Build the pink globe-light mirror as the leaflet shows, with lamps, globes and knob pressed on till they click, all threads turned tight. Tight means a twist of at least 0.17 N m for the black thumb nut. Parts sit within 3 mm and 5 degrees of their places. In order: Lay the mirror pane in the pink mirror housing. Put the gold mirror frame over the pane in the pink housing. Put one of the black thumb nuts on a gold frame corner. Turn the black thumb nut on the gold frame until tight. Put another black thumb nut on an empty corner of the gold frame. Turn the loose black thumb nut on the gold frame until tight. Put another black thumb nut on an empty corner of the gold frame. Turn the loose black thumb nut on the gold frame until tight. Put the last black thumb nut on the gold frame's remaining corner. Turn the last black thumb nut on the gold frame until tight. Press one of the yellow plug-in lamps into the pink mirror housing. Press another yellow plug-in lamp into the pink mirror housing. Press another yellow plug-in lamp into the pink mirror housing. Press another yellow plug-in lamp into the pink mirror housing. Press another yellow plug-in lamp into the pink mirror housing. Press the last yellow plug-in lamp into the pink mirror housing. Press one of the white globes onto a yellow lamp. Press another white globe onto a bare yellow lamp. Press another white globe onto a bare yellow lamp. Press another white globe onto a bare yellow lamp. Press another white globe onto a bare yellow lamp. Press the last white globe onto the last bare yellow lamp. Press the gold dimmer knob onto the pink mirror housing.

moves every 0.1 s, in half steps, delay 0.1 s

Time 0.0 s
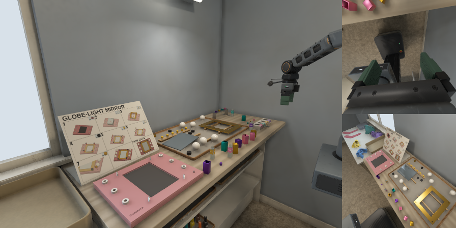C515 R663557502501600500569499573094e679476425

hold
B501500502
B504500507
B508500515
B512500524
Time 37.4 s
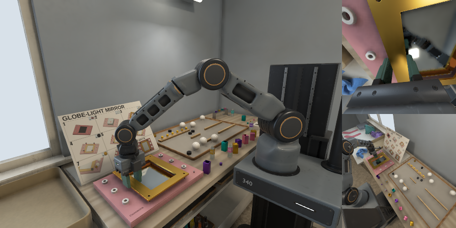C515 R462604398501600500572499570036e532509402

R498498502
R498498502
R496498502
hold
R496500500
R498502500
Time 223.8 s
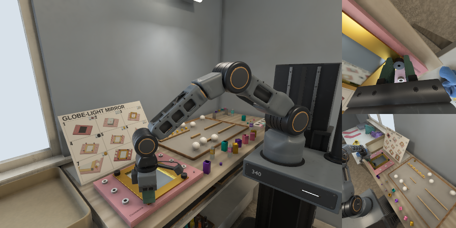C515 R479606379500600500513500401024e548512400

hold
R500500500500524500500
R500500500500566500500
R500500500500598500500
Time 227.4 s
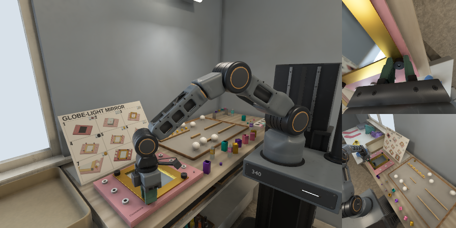C515 R479606379500600500547500412024e548511400

hold
R500500500500498500510
hold
R500500500500500500500
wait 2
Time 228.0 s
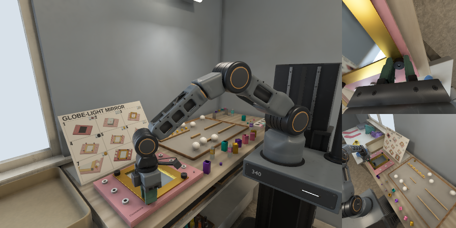C515 R479606379500600500547500412033e548511400

hold
R500500500500476500500
R500500500500434500500
R500500500500404500500
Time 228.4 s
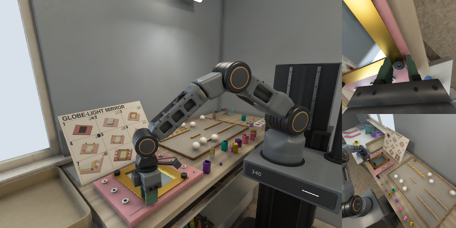C515 R479606379500600500552500415034e548511400

R500500500500392500500
R500500500500390500500
R500500500498390500500
R500500500498390500500
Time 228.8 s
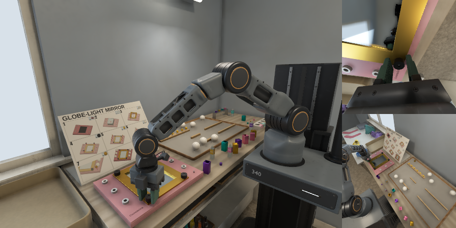C515 R479606379500600500598500481034e548512400

R500500500500390502500
R500498500500390502500
R500498500500390500500
R500500500500390500500
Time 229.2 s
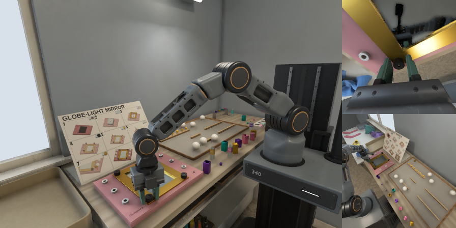C515 R479606379500600500583500556034e548511400

R500502500500390500500
R500500500500390500500
R500500500500390500500
R500500500498390500500
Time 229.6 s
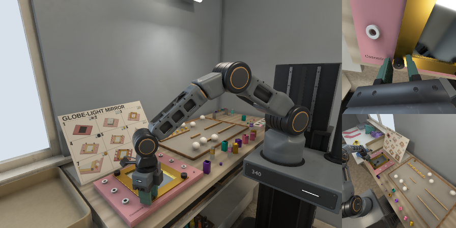C515 R479606379500600500518500598034e548512400

R500500500498390500500
R500500500500390500500
R500500500500390502500
R500500500500390502500
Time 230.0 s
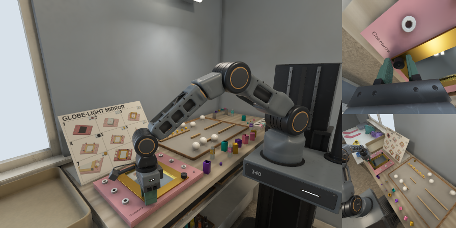C515 R479606379500600500451500587034e548512400

R500500500500390500500
R500500500500390500500
R500500500500390500500
R500498500500390502500
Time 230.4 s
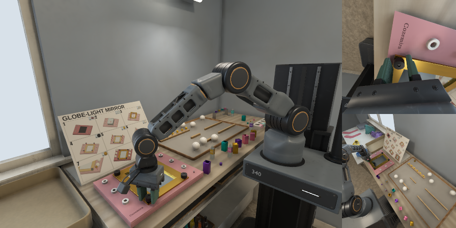C515 R479606378500600500404500527034e548512400

R500500500498390500500
R500500500498390500500
R500500502500390500500
R500500500500390502500
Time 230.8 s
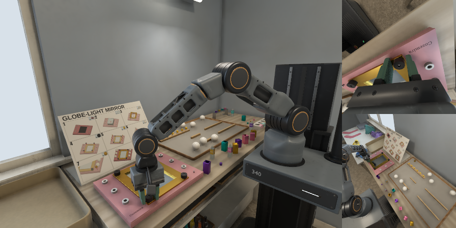C515 R479606379500600500413500451034e548512400

R500500500500390502500
R500500500500390500500
R500500500500390500500
R500500500498414500500
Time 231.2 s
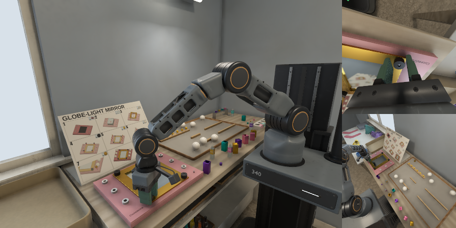C515 R479606379500600500484500401034e548512400

R500500500498456500500
R500498500500488500500
R500500500
hold
